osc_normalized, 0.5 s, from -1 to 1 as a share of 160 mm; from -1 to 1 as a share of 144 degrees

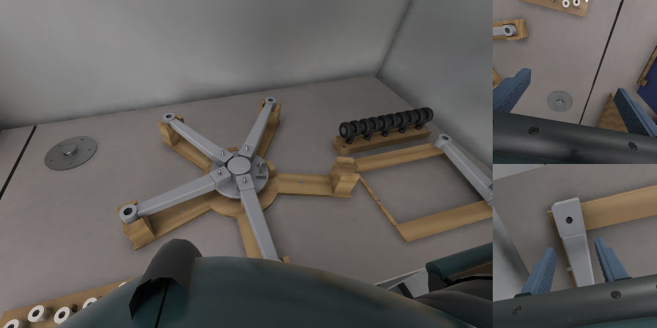R 261 -720 69, 1 1 -100, 0 100 1, 51. L 386 388 424, 0 0 -100, 0 100 0, 110. Base. Head -15 49. Camera 104 -20 527, 63 -17 -76, -26 -97 0

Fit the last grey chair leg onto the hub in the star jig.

[0.003, 0.007, -0.222, -0.003, 0.001, 0.000, 0.07, 0.000, 0.000, 0.000, 0.000, 0.000, 0.000, -1.00, 0.000, 0.000, 0.000, 0.000, 0.000]
